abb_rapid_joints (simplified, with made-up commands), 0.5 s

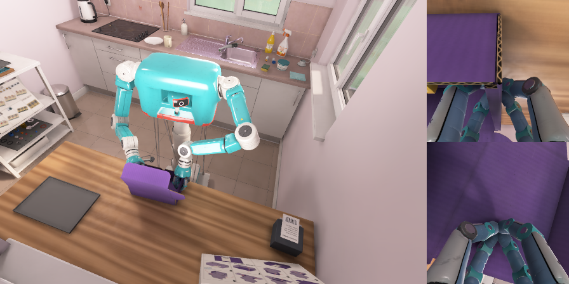R joints 15 15 -31 109 8 -36 42, 515 -54 999, 81 53 -22, 42 -29 86, 0, tips 0 -7 122, 8 0 124, 0 7 123, -7 0 123. L joints 77 40 -97 111 46 -66 53, 449 120 910, 43 -4 -90, -59 75 -31, 10, tips 0 10 122, 13 0 122, 0 -13 122, -11 0 122. Torso joints 535. Base. Camera 991 290 1840, -69 -5 -72, -16 98 10
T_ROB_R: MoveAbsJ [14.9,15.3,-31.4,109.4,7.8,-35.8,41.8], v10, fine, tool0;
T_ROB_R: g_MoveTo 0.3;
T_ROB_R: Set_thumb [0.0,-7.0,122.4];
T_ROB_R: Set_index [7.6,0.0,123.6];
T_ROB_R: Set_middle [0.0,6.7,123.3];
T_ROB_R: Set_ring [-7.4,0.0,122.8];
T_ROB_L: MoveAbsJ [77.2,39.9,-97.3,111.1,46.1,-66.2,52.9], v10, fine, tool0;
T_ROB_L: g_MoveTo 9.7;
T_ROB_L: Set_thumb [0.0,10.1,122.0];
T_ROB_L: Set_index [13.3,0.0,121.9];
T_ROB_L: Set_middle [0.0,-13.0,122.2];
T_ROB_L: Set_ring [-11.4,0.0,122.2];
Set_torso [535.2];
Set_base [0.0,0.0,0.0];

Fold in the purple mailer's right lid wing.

T_ROB_R: MoveAbsJ [23.5,42.3,-36.0,121.3,35.9,-47.5,36.6], v300, fine, tool0;
T_ROB_R: g_MoveTo 50.6;
T_ROB_R: Set_thumb [0.0,-30.1,122.3];
T_ROB_R: Set_index [32.3,0.0,123.3];
T_ROB_R: Set_middle [0.0,32.9,122.8];
T_ROB_R: Set_ring [-30.2,0.0,123.2];
T_ROB_L: MoveAbsJ [77.0,39.8,-97.7,110.9,46.6,-66.1,52.3], v10, fine, tool0;
T_ROB_L: g_MoveTo 0.0;
T_ROB_L: Set_thumb [0.0,7.7,120.5];
T_ROB_L: Set_index [9.3,0.0,119.9];
T_ROB_L: Set_middle [0.0,-9.0,120.2];
T_ROB_L: Set_ring [-7.4,0.0,120.2];
Set_base [0.2,0.0,0.0];
